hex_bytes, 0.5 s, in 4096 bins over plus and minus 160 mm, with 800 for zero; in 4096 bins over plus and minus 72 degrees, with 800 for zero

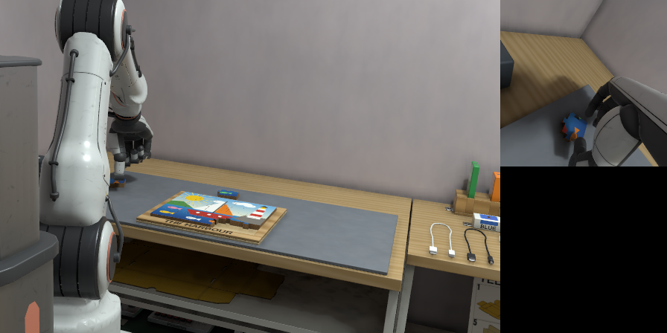R -313 406 1423, 1 100 1, -13 -1 99, 28, tips 23 33 155, 23 101 157, 9 62 105, -14 57 94, -30 56 84. Base. Camera 434, 2 24 97, 100 -8 0

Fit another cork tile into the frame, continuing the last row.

8027FA89D7FA808817D9880E8628008097C0801800800800800800800800800800800800800
